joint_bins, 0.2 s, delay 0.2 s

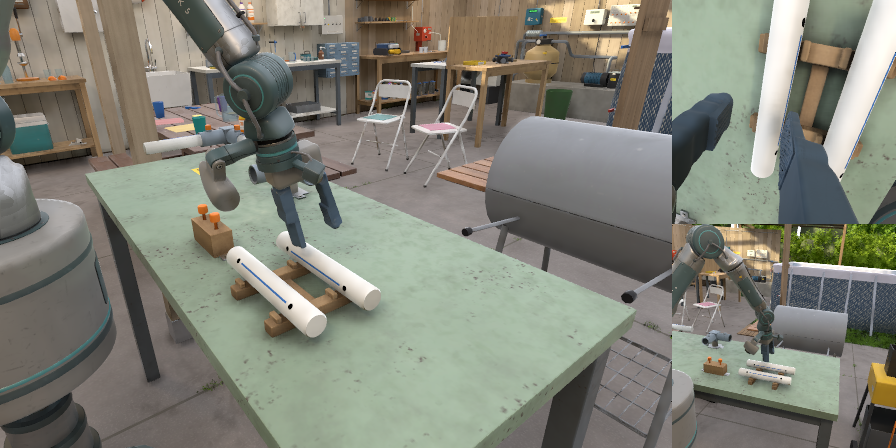R joints 46 30 115 16 27 -139, 414 -359 95, 20 -3 -98, -96 19 -20, 52. Torso joints 213. Base. Camera 35 -884 405, 60 69 -41, 75 -66 -3

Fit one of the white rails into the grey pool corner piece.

128 128 127 128 129 126 147 128 128 128 128
